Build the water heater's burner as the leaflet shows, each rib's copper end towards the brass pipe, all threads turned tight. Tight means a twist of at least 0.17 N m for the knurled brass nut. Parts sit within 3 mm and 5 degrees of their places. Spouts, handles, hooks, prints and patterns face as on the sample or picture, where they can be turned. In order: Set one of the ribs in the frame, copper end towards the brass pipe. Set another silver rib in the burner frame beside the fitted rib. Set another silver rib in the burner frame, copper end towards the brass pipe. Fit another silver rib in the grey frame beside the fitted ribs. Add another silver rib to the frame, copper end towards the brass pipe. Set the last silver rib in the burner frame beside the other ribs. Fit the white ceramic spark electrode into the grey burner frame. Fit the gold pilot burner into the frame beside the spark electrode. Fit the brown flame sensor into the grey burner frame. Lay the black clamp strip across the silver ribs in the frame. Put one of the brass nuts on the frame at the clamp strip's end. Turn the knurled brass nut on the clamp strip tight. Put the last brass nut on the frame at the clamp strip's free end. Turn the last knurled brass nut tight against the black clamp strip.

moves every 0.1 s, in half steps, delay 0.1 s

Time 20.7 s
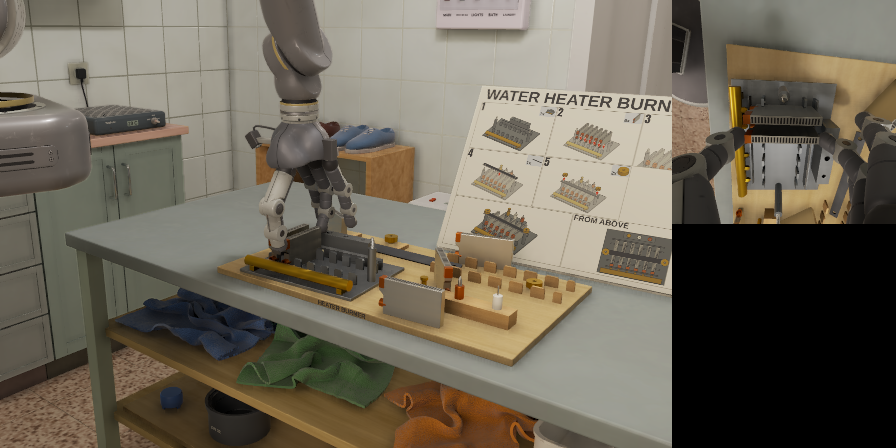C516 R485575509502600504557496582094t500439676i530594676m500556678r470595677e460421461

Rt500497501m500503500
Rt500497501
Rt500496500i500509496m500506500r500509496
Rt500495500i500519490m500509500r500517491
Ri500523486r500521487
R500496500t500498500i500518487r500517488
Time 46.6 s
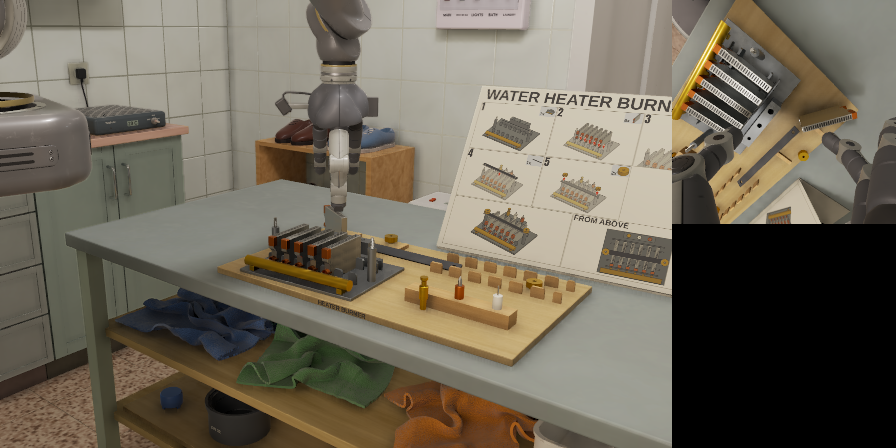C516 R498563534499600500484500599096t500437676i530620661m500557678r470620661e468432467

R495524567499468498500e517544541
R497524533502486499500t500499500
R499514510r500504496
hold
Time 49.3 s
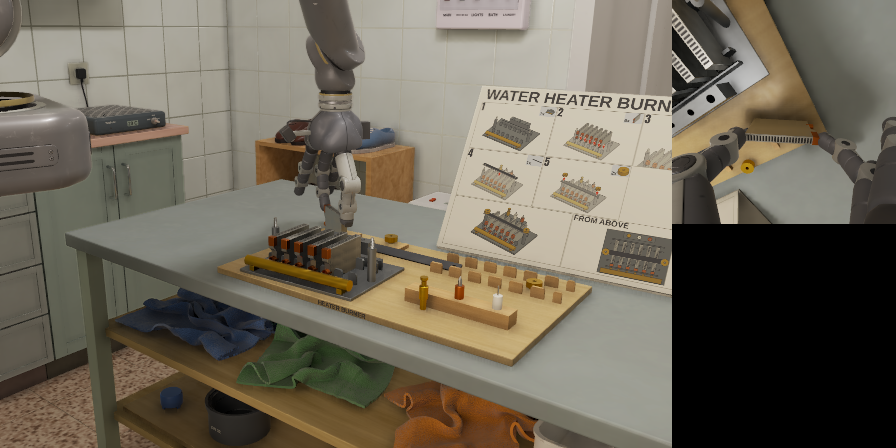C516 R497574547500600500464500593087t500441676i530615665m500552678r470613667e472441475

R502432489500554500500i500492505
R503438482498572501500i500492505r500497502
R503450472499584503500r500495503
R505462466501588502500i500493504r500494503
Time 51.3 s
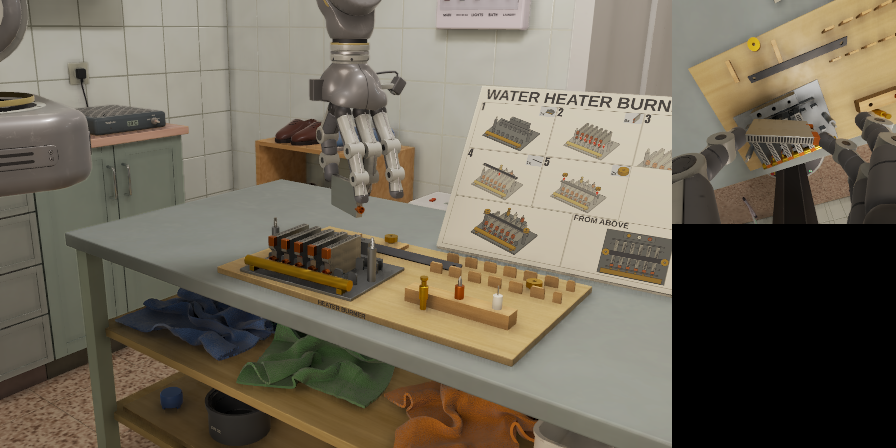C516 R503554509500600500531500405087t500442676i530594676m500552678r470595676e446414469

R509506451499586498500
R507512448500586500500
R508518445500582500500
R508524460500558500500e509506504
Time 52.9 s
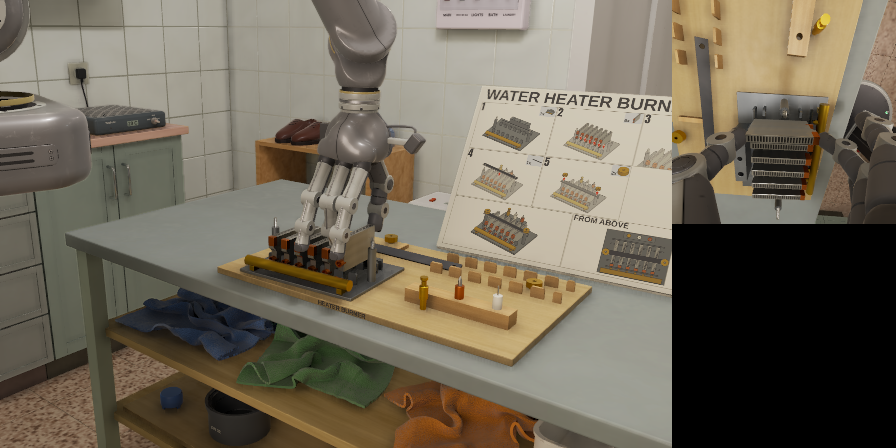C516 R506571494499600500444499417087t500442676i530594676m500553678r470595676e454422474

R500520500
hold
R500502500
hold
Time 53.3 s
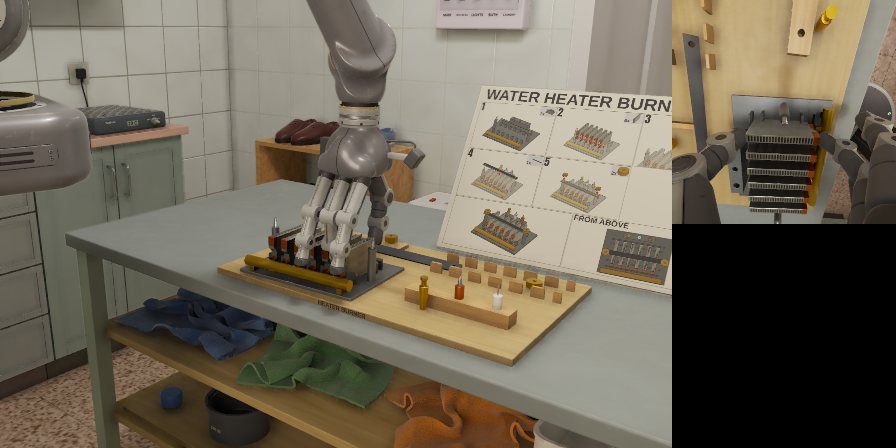C516 R506575493499600500444499417087t500442676i530594676m500553678r470595676e455423475

hold
Rt500506500m500489499
Rt500499500m500499500
R500502500t500499500m500501500
Rt500498500m500503500
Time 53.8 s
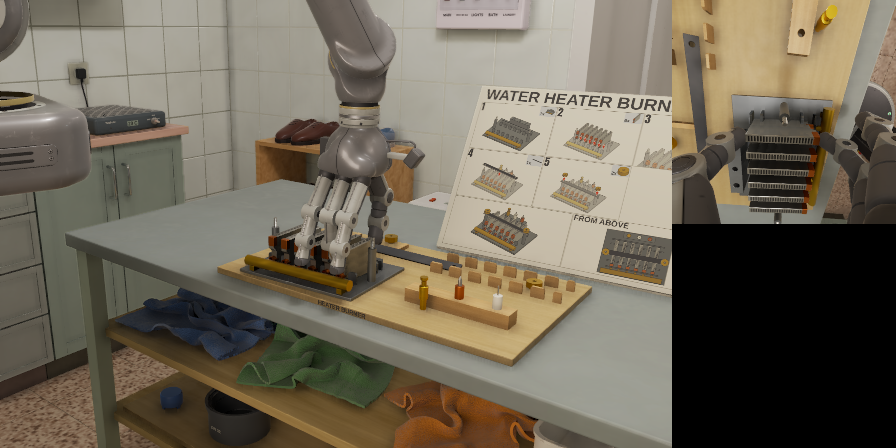C516 R506575494499600500444499417090t500441676i530594676m500554678r470595676e455424475

R500500500t500497501m500504500
Rt500496501i500502499m500504500r500502499
Rt500495500i500507497m500505500r500507497
Rt500494500i500518490m500509500r500517491
Ri500520489m500507500r500517490
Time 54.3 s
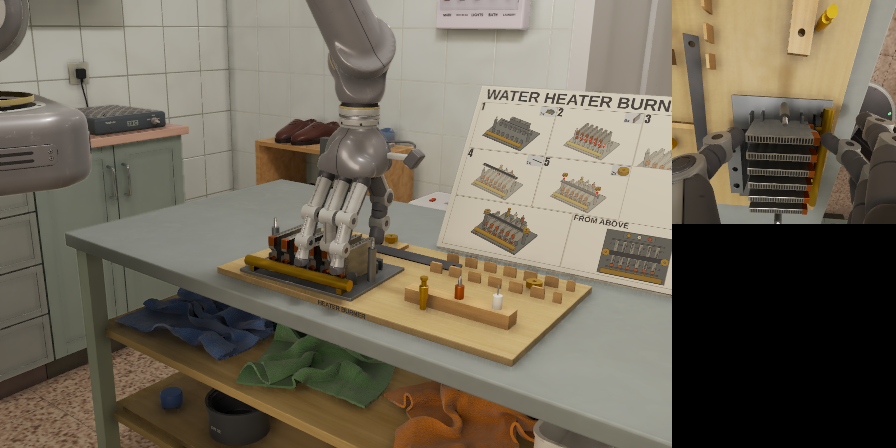C516 R506575494499600500444499417102t500435676i530602673m500561678r470603673e455424475

Rt500497500i500516490r500515490
R500492500t500499500i500512491r500512491
R500480500i500509493r500511491
R502470496i500507494
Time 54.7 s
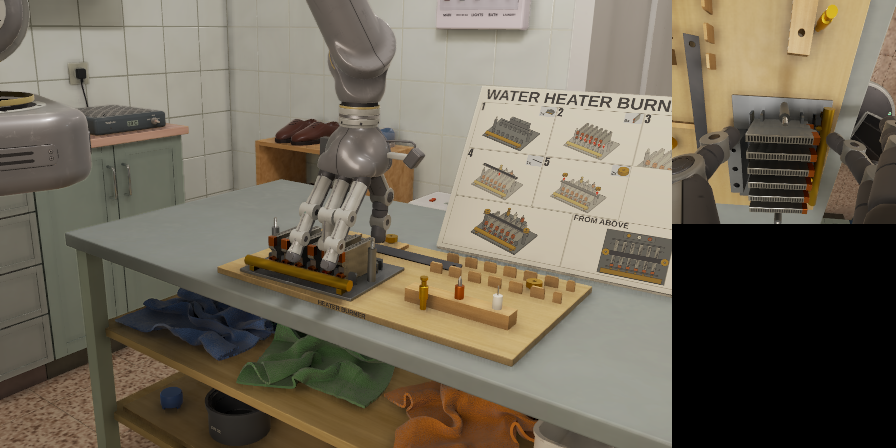C516 R506573494499600500444499417109t500432676i530621660m500565678r470620661e454422474

R509466492r500505496
R517466487t500507499i500501499m500491500
R523472481t500511499m500488500
R528478477t500511500m500488500
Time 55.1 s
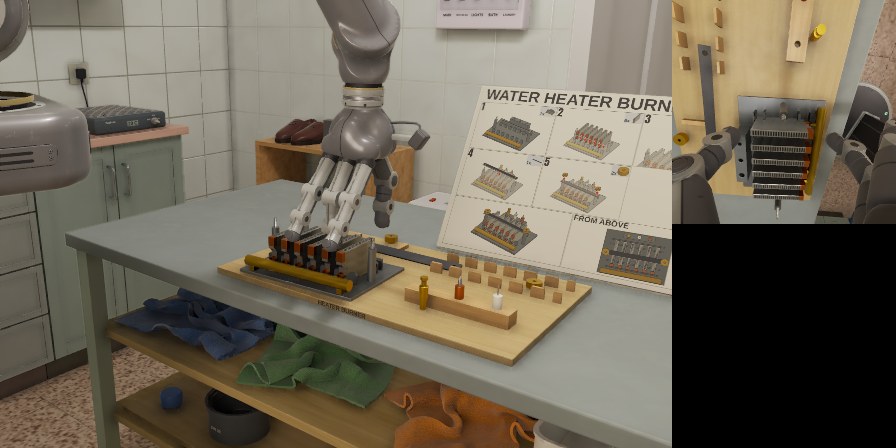C516 R509566491499600500444499417102t500436676i530621660m500561678r470625657e452419471

R532486475t500508500m500488500
R532490475t500505500m500488500
R532492475t500505500m500488500
R533494474t500507500m500488500
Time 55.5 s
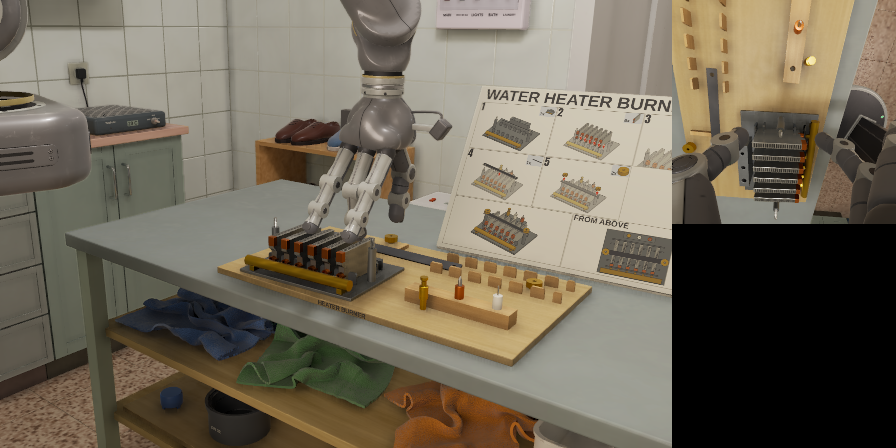C516 R516563485499600500444499417076t500445676i530623659m500544678r470625657e454419468

R532496472t500511500m500488500
R533498474t500512500m500488500
R533498474t500512500m500488500
R533500474t500512500m500489500
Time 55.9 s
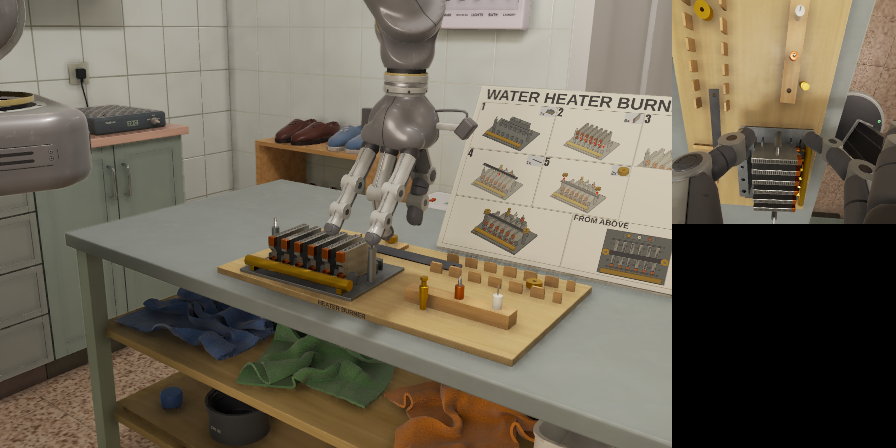C516 R524562479499600500444499417050t500457676i530623659m500530678r470625657e458421466

R531500473t500512500m500495500
R533500474501500497500t500512500m500496500e516508480
R533500474m500499500
R532500472t500502499i500501499m500493498r500499501
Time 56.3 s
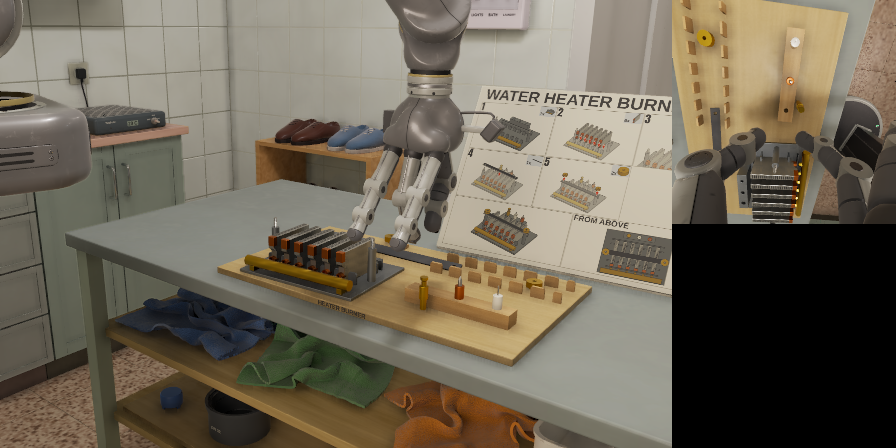C516 R530562474499600500444500417032t500468676i530623659m500524678r470625657e462424462

R531500473t500503500i500502498m500499500r500500499
R533500474t500503499i500501499m500497499r500499500
R533500474t500507498i500499501m500492497r500497502
R532502472t500501500i500502498m500500501r500503497
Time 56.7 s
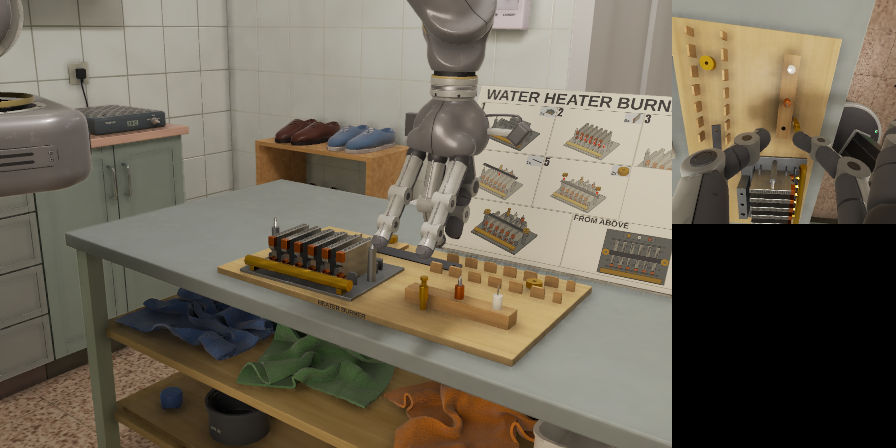C516 R537562468499600500444500417025t500472675i530622659m500521677r470620661e466427460

R533502474t500503499i500501499m500496499r500504497
R533504474t500500501i500503497m500506502r500507494
R531506473t500501501i500504496r500505496
R531508473
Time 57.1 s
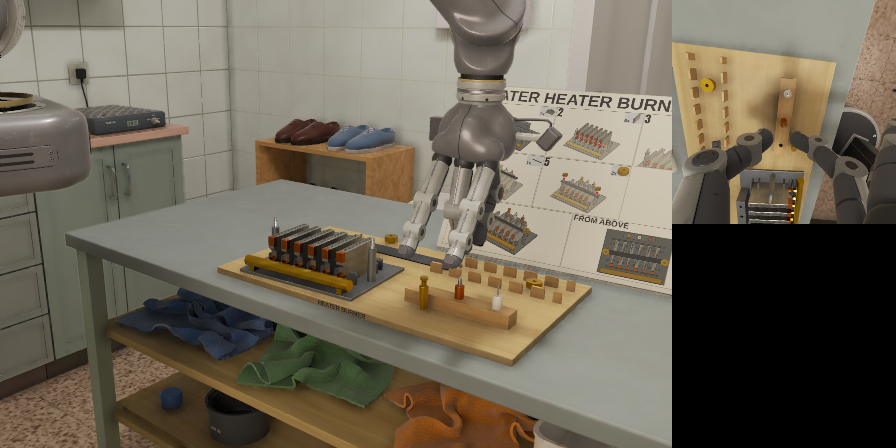C516 R546563461499600500444500417022t500475675i530621660m500520677r470624658e470431457

R532510475r500501499
R528514480
R516520485
R509518492
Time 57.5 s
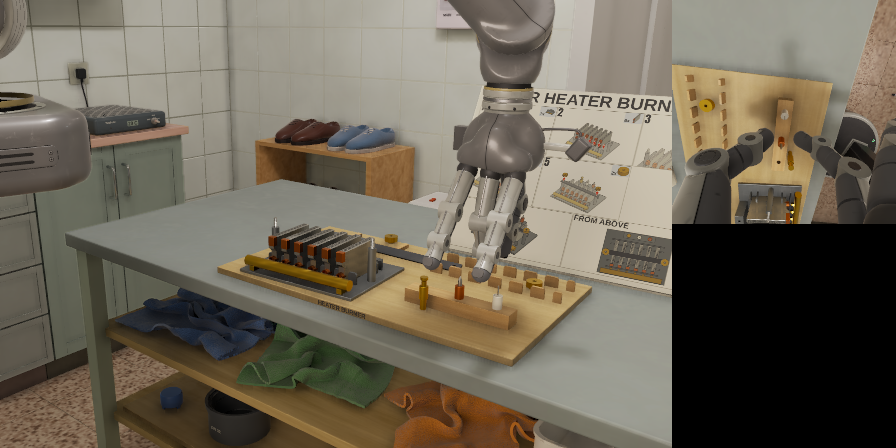C516 R551566457499600500444500417024t500475676i530622660m500522678r470625657e475435455

hold
hold
hold
hold
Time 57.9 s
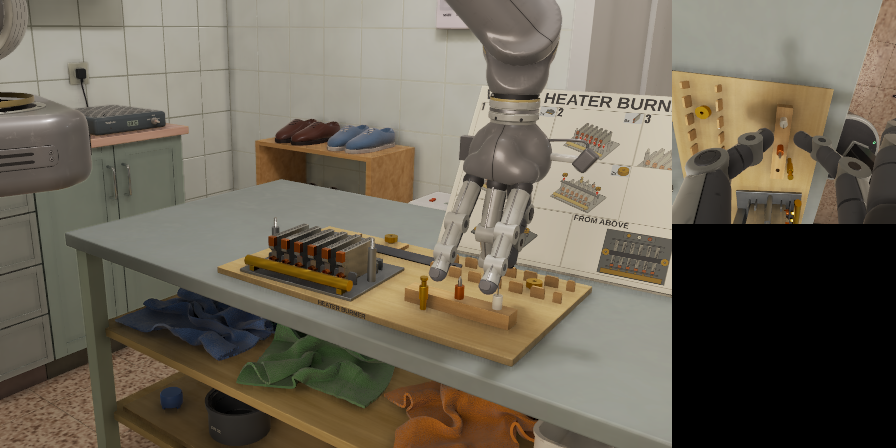C516 R552568456500600500444500417024t500475676i530622660m500522678r470625657e475436455

R500510500
R500524500499500498500
R500540500
R500550500e518526495
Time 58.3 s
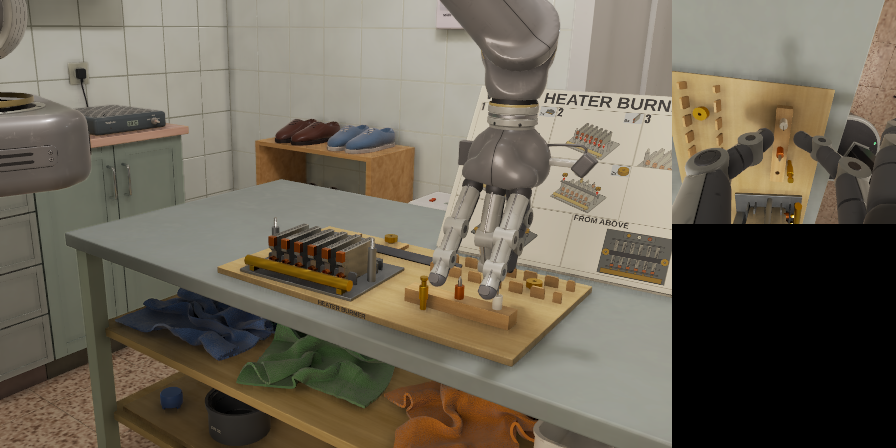C516 R552571456500600500444500417024t500475676i530622660m500522678r470625657e477439456

R502542499
R501526497t500504500i500503497m500496500
R498510501t500505500m500495500
Rt500505500
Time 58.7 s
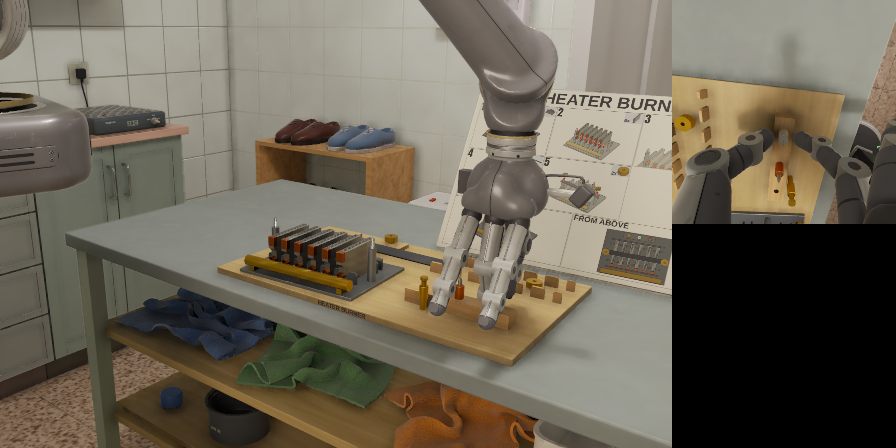C516 R552579456500600500444500417021t500477676i530621660m500521678r470625657e480443455

Rt500505500m500495500
Rt500505500m500495500
Rt500505500m500495500
Rt500501500m500499500
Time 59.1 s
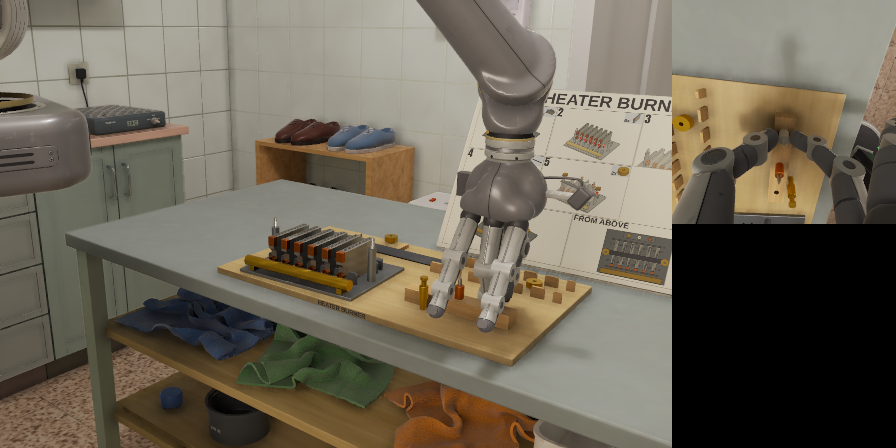C516 R552579456500600500444500417010t500482676i530621661m500516678r470625657e480442455

Rt500503498i500503497m500494497r500498501
Rt500506497i500499501m500488495r500494505
Rt500509496i500495504m500485493r500493506
R500498500i500493506r500492506
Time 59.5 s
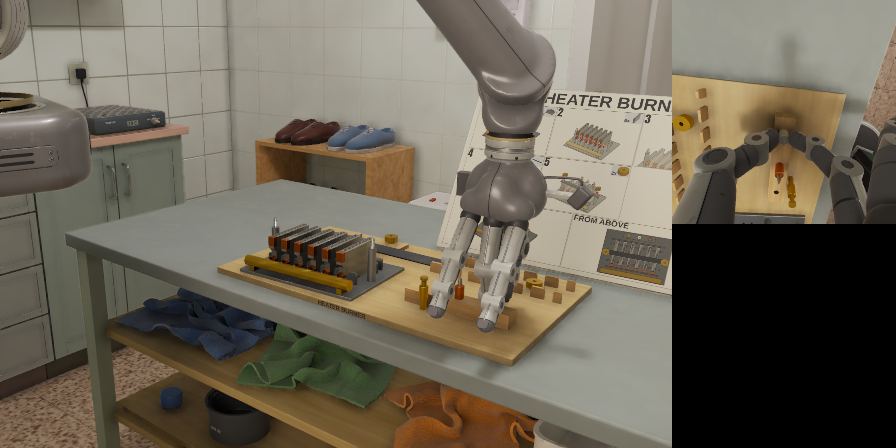C516 R552579456500600500444500417008t500483675i530619662m500514678r470621660e480442455

R500486500t500509497i500492506m500486495r500492506
R500468500i500493505m500487495r500492506
R497442502500496500500r500492505
R492422510500490500500i500499501r500492505
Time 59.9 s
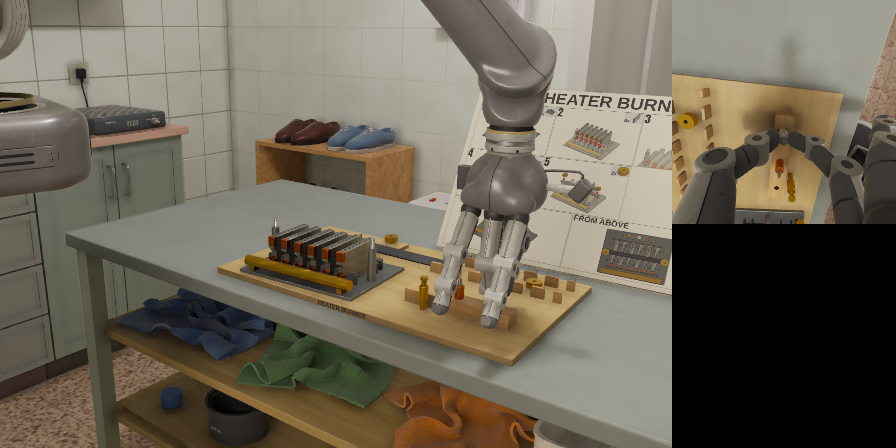C516 R552572456501600500445500416007t500483675i530607671m500514678r470610668e477438455

R474424531500480500500r500492505
R456440554500468500500i500501499r500492505
R440462576501454502500r500492504
R426482589499442503500
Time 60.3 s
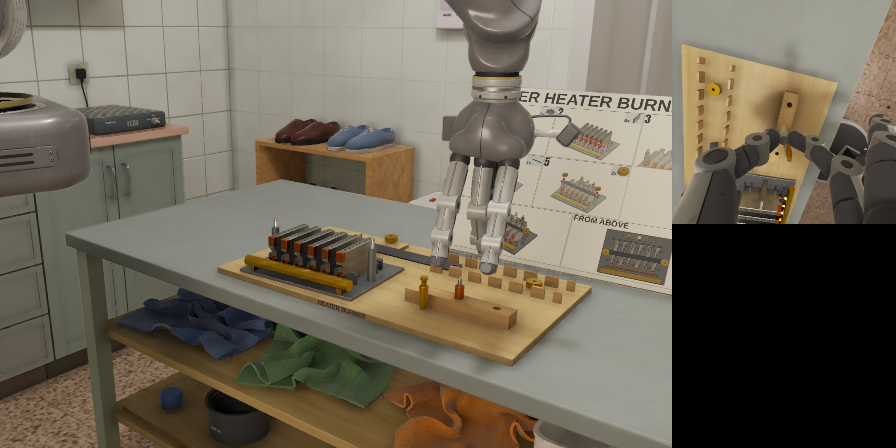C516 R543559467501600500467501405007t500483675i530607671m500514678r470601674e467427457

R424494596498436501500i500497502r500496502e463470516
R422498597500432500500i500496502r500496501
R423500594501432502500
R423500594499432503500
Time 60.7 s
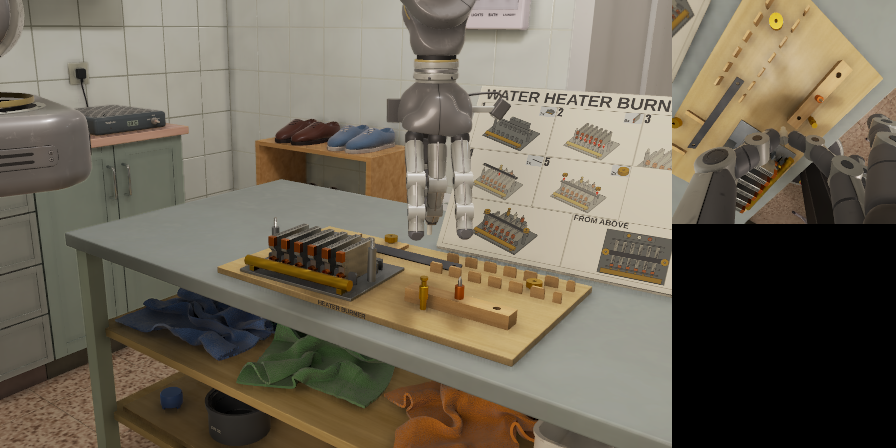C516 R525558489501600500519500402007t500483675i530603673m500514678r470594676e459421461

R424502596498434501500i500496502
R424502596501440502500
R427510587501452502500i500496502
R438518575501464502500
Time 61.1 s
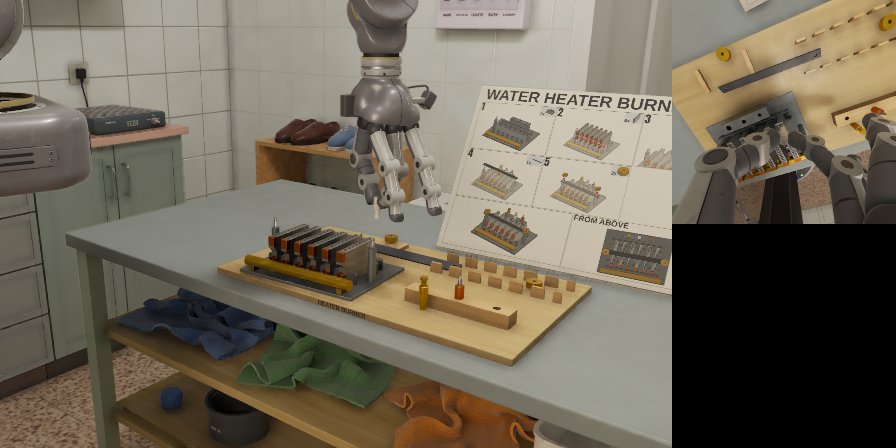C516 R509559510500600500561500420007t500483675i530600674m500514678r470594676e453419468

R458526550501478502500i500497501
R480524525501490502500e509512511
R495514508500496500500i500497501e510508501
Re504502500
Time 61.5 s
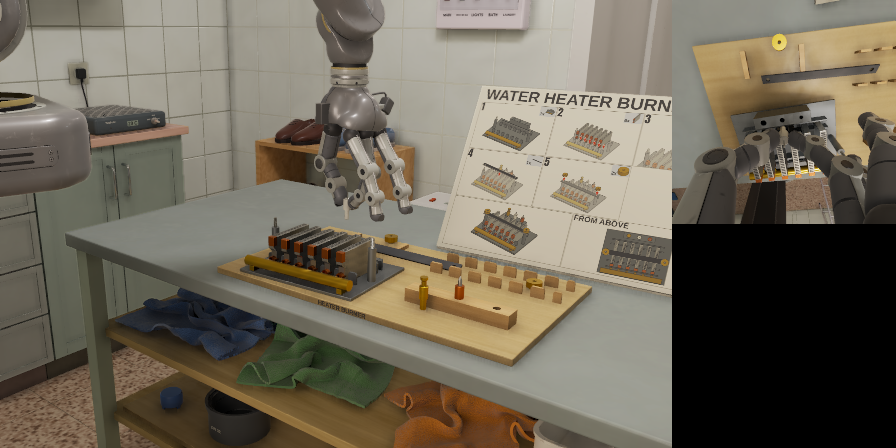C516 R503563517500600500569500428007t500483675i530597675m500514678r470594676e454422472

hold
hold
R499514498498500501500
R498530501497500502500
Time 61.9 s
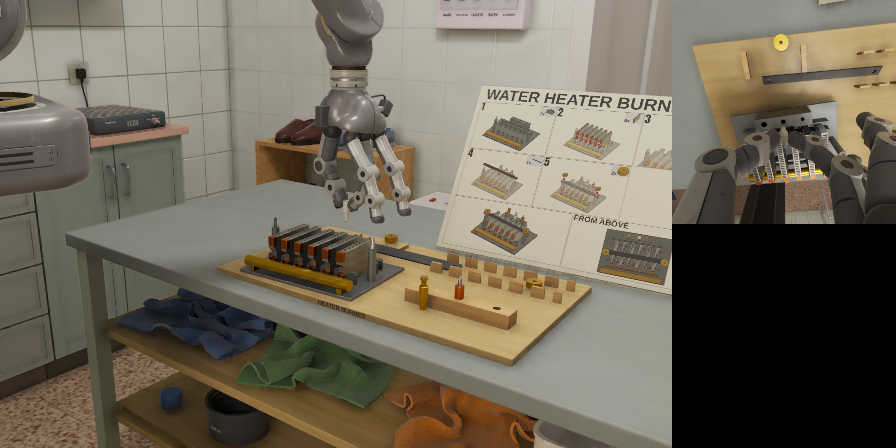C516 R503565517500600499569500428007t500483675i530596676m500514678r470594676e455422472

R499536503497500502500
R498534501
R500530500
R500526500
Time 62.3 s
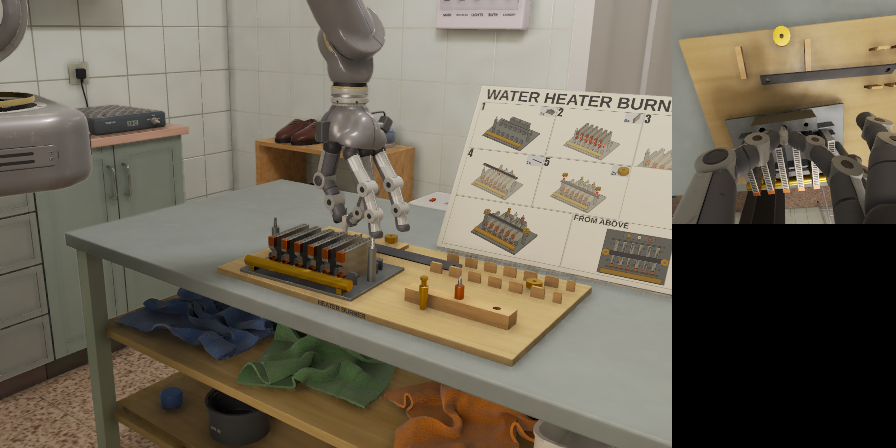C516 R502572517499600498570499428007t500483675i530596676m500514678r470594676e458427476

R500514500
hold
hold
hold
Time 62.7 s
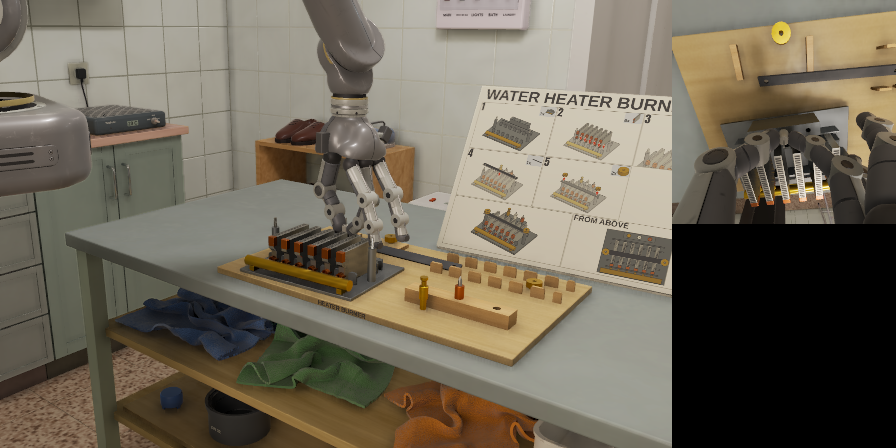C516 R502574517499600498569499428007t500483675i530596676m500514678r470594676e459428476

Rt500506498i500499500m500490496
Rt500502499m500496499
Rt500499500i500501500m500501500
Rt500498500i500501500m500502500
Rt500497500m500503500
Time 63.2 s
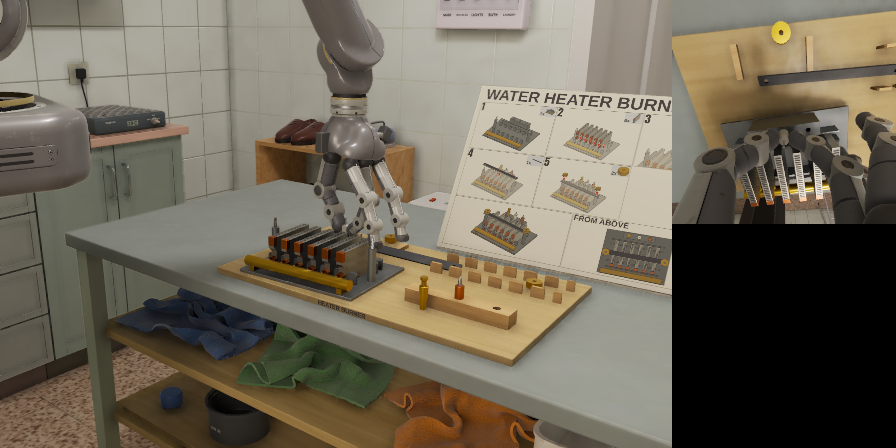C516 R502574517499600498569499428011t500481676i530596676m500516678r470594676e459428476

Rt500496500m500503500
Ri500503498m500503500r500504498
Ri500515492r500516492
Ri500517490m500502500r500518490
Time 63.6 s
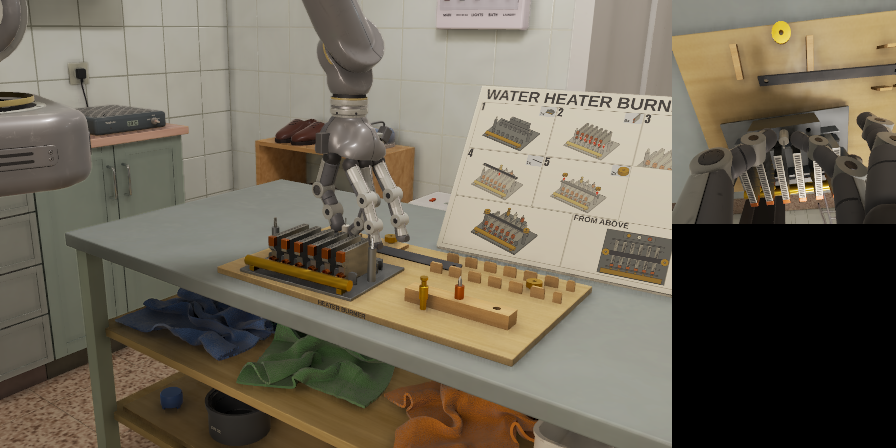C516 R502574517499600498569499428018t500478676i530604672m500519678r470603672e459428476

Rt500499500i500516490r500521487
R500498500i500515489r500516489
R500486500i500512491r500512492
R500472500i500508493r500506495
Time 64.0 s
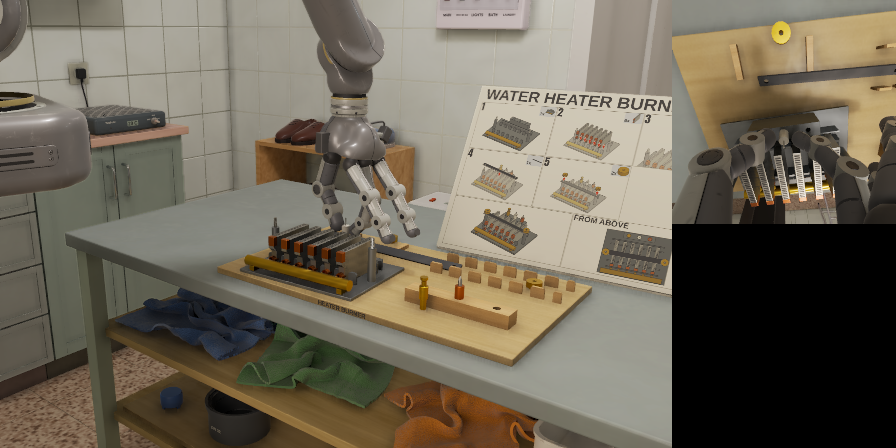C516 R502572517499600498569499428019t500477676i530622659m500520678r470623658e458427476

R501458497i500504497
R503452493i500502498r500501499
R512464478r500504496
R524478456500498500500
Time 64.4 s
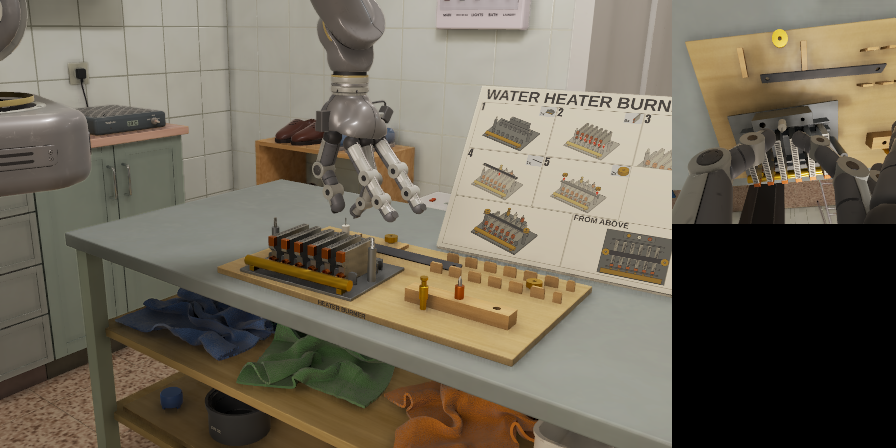C516 R503564515499600498569499428019t500477676i530624657m500520678r470622660e455422472

R539488428500496500500
R550492407500494500500
R554496399503492501500r500505496e525496439
R554498399503492501500e526500436
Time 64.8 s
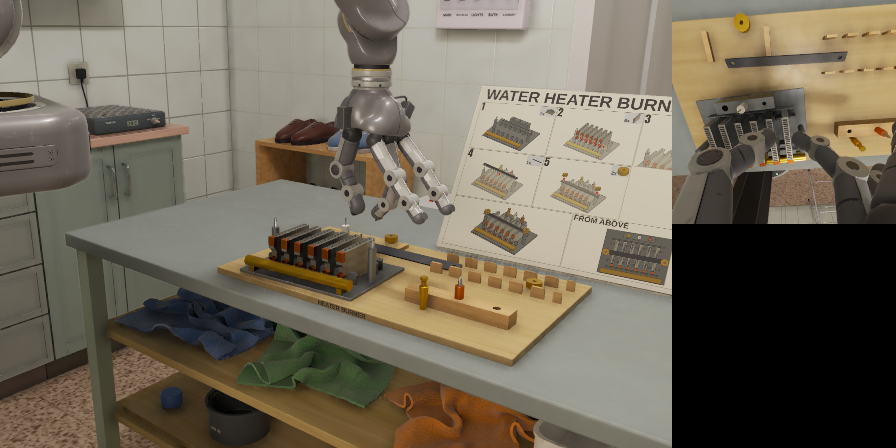C516 R515562493499600499573500432019t500477676i530624657m500520678r470624658e458420461

R553502397502492499500r500503497e523502440
R554504399502492499500e524506444
R550510407500494500500e525512451
R541518419500496500500
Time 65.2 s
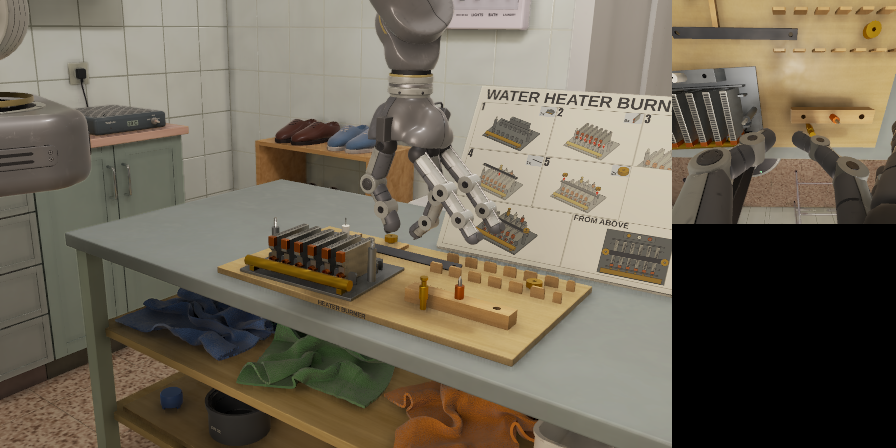C516 R526564472499600500577501436019t500477676i530624657m500520678r470625656e464422448

R526524448499496498500
R514522477
R503512493
hold
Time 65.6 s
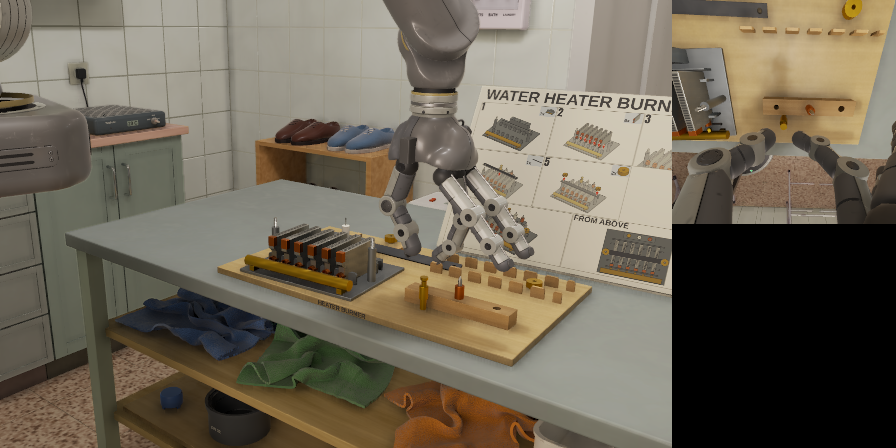C516 R529568466500600500578500437019t500477676i530624657m500520678r470625656e467425445

R500500500
hold
hold
hold
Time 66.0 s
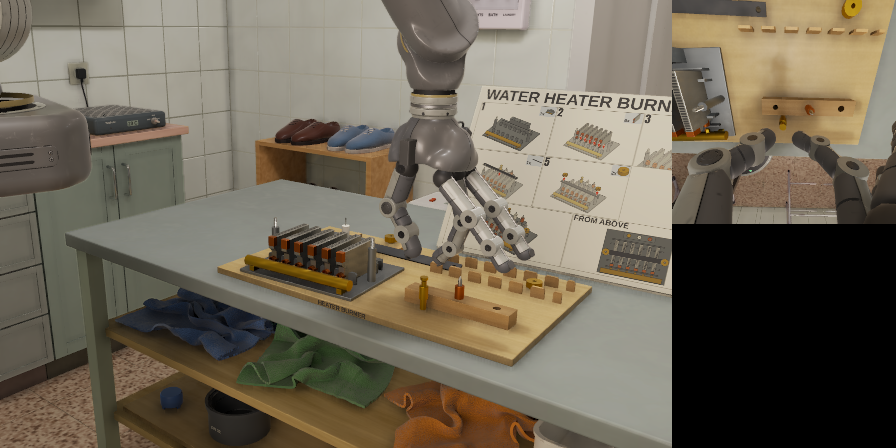C516 R529568466500600500578500437019t500477676i530624657m500520678r470625656e467425445

R500510500
R500524500503500501500
R500542500
R500552500
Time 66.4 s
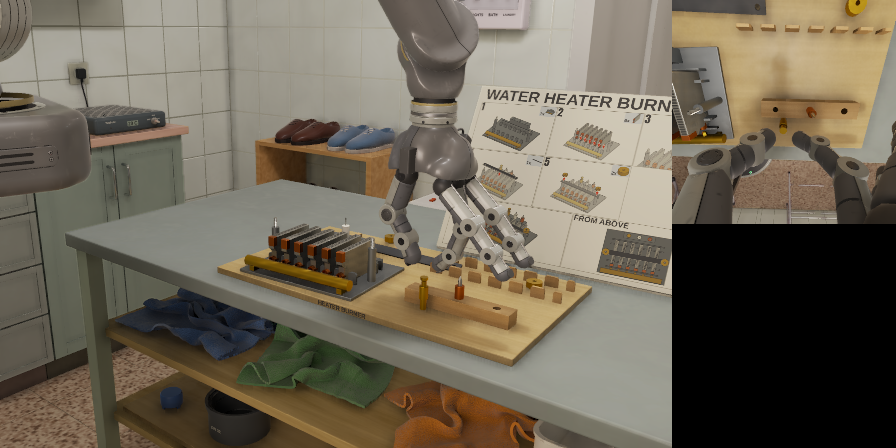C516 R529575466500600501578501437019t500477676i530624657m500520678r470625656e470428445

R498544501
R498528501t500504500m500496500
R500514500t500505500m500495500
hold
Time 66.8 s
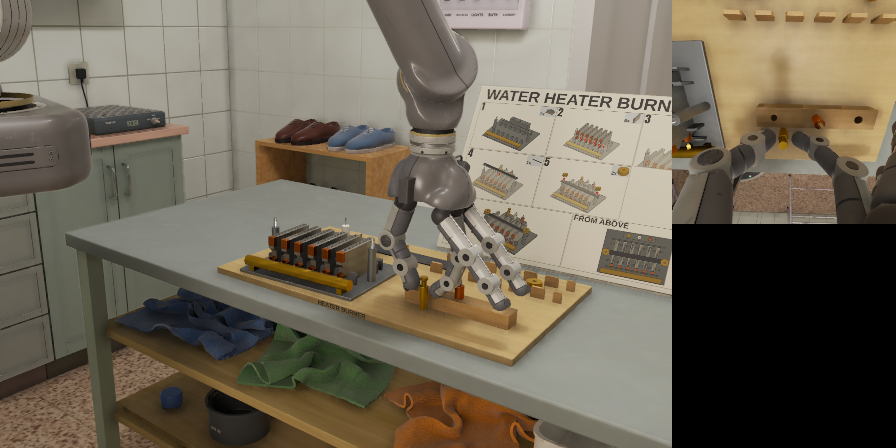C516 R529580466500600501578501437015t500480676i530624657m500518678r470625656e474432446

Rt500505500m500495500
Rt500505500m500495500
Rt500501500m500499500
Rt500504498i500498502m500494497r500497503
Rt500506497i500493506m500489495r500493506
